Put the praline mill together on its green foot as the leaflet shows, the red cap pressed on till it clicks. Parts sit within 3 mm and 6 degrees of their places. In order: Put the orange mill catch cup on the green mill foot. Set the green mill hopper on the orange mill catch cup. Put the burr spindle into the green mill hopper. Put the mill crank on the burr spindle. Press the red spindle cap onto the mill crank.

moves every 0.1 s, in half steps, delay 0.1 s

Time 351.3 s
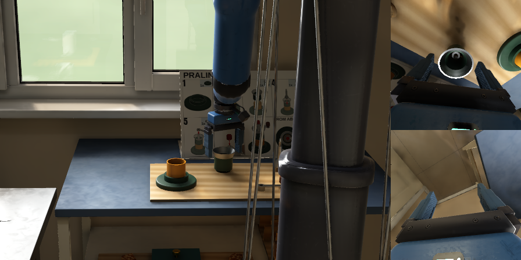C518 R688638681500600500403500524094e650591612 L525673717500600500410500456094e523593640

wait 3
L500500500500500500460
L500500500500500500460
L500500500500500500460
hold
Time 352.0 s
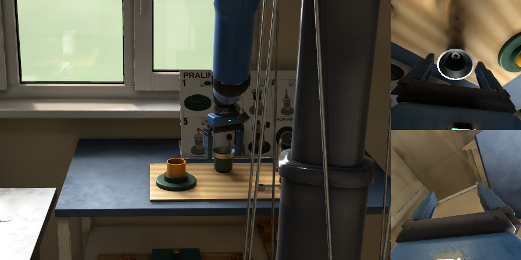C518 R688638681500600500403500524094e650591612 L525673717500600500410500456094e523593640

L500498500500500500460
L500498500500500500460
L500498500500500500490
L500498500500500500490
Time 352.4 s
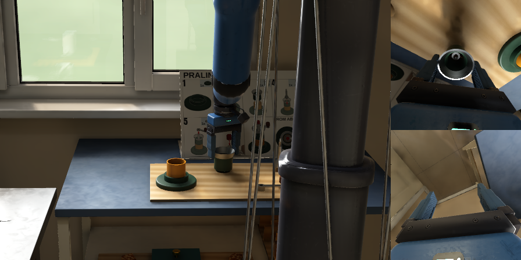C518 R688638681500600500403500524094e650591612 L525673717500600500410500456073e523593640

L499482498500500500490
L497454497
L486428490500502500500
L473410478500504500500
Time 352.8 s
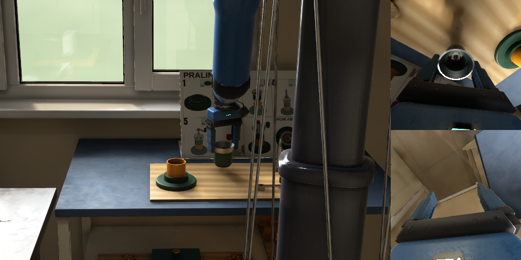C518 R688638681500600500403500524094e650591612 L524664716500600500410500457073e523595636

L455414465
L436436452500502500500
L423462440498504499500
L415484436
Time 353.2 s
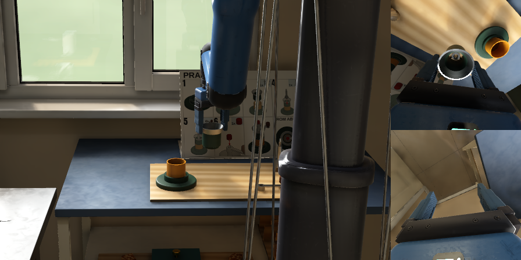C518 R688638681500600500403500524094e650591612 L511650706500600500409500459073e519600627

L412498435499502502500
L412500433499502502500
L426508443
L452524462500502500500
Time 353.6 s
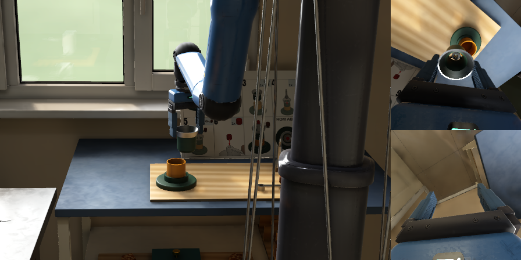C518 R688638681500600500403500524094e650591612 L493650692500600500408500460073e515603617

L474526481
L489514493
hold
hold
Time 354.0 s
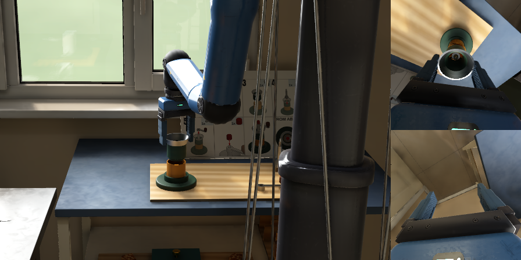C518 R688638681500600500403500524094e650591612 L489654690500600500408500461073e515603615

hold
hold
L499504498
L497510497
